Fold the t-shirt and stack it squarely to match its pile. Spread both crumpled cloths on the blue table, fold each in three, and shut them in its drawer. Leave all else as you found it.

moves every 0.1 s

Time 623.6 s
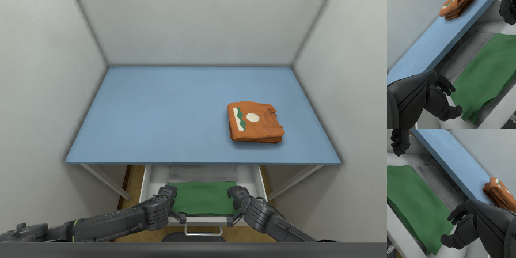C555 R539679289501600493481507598031t513517604i518561605m504561605r490562602l477563592e599611223 L479679289499600491485491402032t513483604i518439605m503439606r489438602l477437592e406614248 E500554

R489479491511503501500 L490473504506501499500
R485480488512503501500 L487473504506501499500
R481481485513503502500 L484474504506501499500
R478483483513503502500 L482474503507501499500
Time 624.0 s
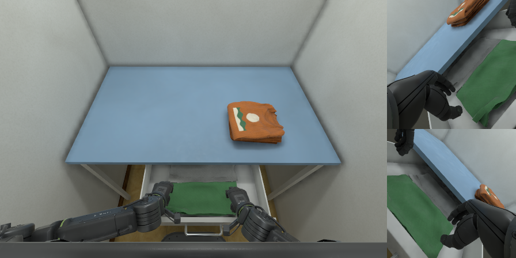C555 R534672286499600506484494598031t513517604i518561605m504561605r490562602l477563592e597611216 L476670291500600498484498401032t513483604i518439605m503439606r489438602l477437592e400610248 E500554

R477487481513503502500e481501469 L481476503507501499500
R476491479513503502500 L480477503506501499500
R476496477513504502500 L480478503506501499500
R475499475512504501500 L478479504505501499500
